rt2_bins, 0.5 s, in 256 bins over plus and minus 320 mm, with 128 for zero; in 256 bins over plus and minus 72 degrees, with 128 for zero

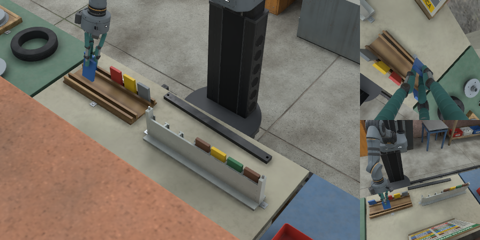R 681 -120 989, 28 -5 -96, 96 0 28, 19. Base. Camera 1608 1112 2254, -52 -45 -73, -64 77 -2

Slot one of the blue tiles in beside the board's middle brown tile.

0 129 160 143 131 122 128 228 128 128 128
